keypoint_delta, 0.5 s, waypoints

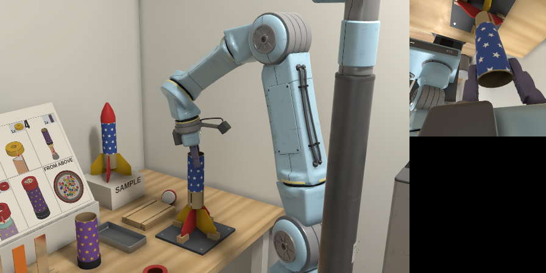R -18 438 1150, 21 98 -1, 3 0 100, 42. Camera 660, 0 30 95, 100 -1 0

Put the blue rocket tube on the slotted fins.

R500533501500499504500499495
